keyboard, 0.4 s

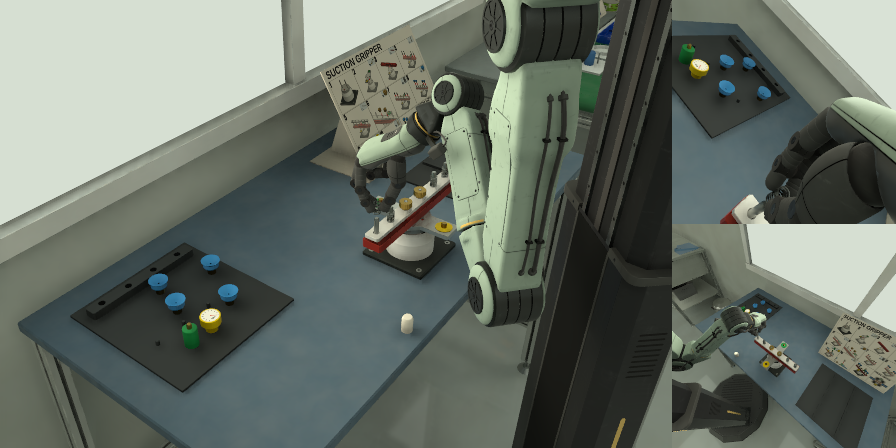R 77 717 1096, -1 100 1, -95 -2 30, 6, tips 19 44 149, 30 69 150, 8 70 149, -13 50 71. Base. Camera 916, 0 57 82, 100 1 0

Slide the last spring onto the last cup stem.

> d2 f2 x6
